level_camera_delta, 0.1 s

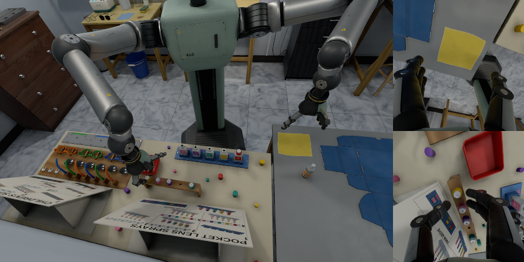R -275 678 314, 0 100 0, 41 0 91, 29, tips 0 -24 145, 23 23 147, 0 23 146, -23 102 129. L 365 667 500, 0 100 1, -100 0 -5, 126, tips 0 76 145, 23 -74 147, 0 -74 147, -23 -74 147. Base. Camera 1557, -9 79 60, 99 12 0

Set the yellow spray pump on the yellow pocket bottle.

R500504500500500500501t500500500i500500500m500500500r500500500 L500500500 B500500500
